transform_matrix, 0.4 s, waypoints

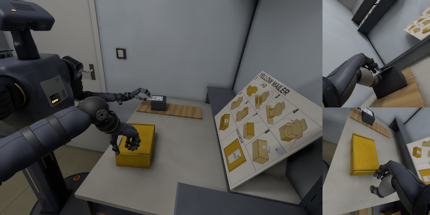R 470 -196 159, -5 -7 -100, 57 82 -9, 30, tips 15 24 124, 21 69 125, 4 69 126, -13 70 122, -27 72 109. L 484 427 89, 93 1 -38, -38 0 -93, 14, tips 15 -33 125, 21 -63 125, 4 -61 125, -12 -61 121, -27 -63 109. Base. Camera 617 -618 564, -3 88 -47, 100 5 4
right matrix: -0.818 0.573 -0.048 0.470 0.575 0.815 -0.071 -0.196 -0.001 -0.085 -0.996 0.159; gripper: 0.030; thumb: 0.015 0.024 0.124; index: 0.021 0.069 0.125; middle: 0.004 0.069 0.126; ring: -0.013 0.070 0.122; little: -0.027 0.072 0.109
left matrix: 0.008 -0.379 0.925 0.484 -1.000 -0.004 0.007 0.427 0.001 -0.925 -0.379 0.089; gripper: 0.014; thumb: 0.015 -0.033 0.125; index: 0.021 -0.063 0.125; middle: 0.004 -0.061 0.125; ring: -0.012 -0.061 0.121; little: -0.027 -0.063 0.109
base: 0.000 0.000 0.000

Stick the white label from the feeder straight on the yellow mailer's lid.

right gripper: 0.029; thumb: 0.015 0.025 0.125; index: 0.021 0.069 0.126; middle: 0.004 0.070 0.125
left gripper: 0.000; thumb: 0.015 -0.041 0.125; index: 0.021 -0.057 0.125; middle: 0.004 -0.053 0.125; ring: -0.012 -0.053 0.122; little: -0.027 -0.055 0.109
